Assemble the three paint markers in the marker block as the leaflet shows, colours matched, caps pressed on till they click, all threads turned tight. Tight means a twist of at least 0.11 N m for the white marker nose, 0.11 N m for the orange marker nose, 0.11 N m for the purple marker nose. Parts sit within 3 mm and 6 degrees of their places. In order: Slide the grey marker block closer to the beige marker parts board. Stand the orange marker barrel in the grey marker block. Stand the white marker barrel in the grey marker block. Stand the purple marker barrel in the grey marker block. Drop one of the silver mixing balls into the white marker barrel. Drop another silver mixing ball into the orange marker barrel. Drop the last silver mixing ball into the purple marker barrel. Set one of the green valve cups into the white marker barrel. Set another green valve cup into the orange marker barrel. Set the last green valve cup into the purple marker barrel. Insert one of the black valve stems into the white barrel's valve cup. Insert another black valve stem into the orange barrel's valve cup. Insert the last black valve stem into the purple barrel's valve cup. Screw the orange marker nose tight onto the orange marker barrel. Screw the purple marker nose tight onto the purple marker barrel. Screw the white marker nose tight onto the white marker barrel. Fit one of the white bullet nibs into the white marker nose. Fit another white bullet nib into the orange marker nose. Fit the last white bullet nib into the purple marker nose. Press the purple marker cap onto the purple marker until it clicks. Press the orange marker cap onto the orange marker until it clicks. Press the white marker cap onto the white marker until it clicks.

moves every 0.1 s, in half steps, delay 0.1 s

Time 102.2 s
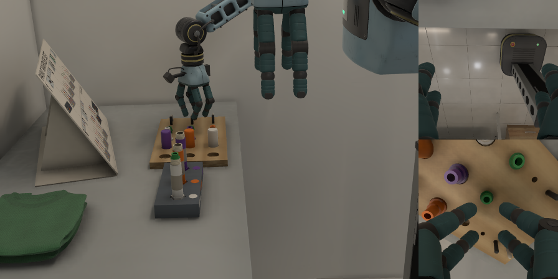C522 R483623611500600500437500578023t519480631i519519631m481519631r481481631e549534632 L519547420500600500501500600111t519566631i519434631m481434631r481566631e576526382

R502514500
R504528498
R504540498
R504540498
R502532498
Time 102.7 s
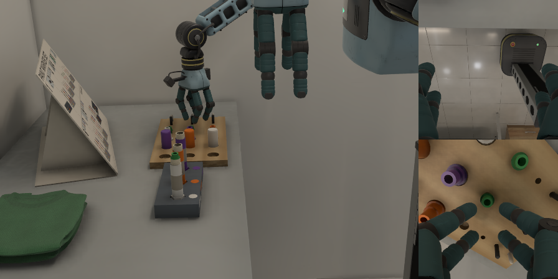C522 R483627611500600500437500578023t519480631i519519631m481520631r481481631e548535631 L519547420500600500501500600111t519566631i519434631m481434631r481566631e576526382

R502522500
R502512500
hold
hold
